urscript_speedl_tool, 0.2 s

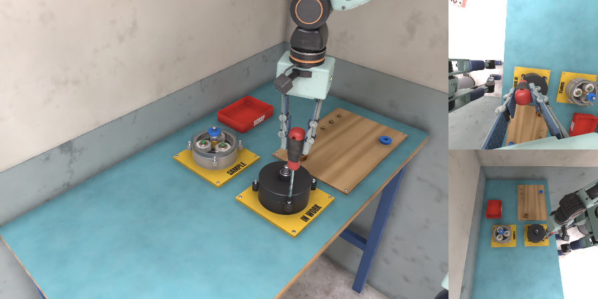R 147 482 668, 0 100 0, -92 0 39, 32. Base. Camera 1583, -1 60 80, 100 1 0

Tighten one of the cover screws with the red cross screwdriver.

speedl(in_tool([0.001, -0.001, 0.004, 0.00, -0.01, -2.16]), a=5)
rq_move(255)
set_base([0.000, 0.000, 0.00])
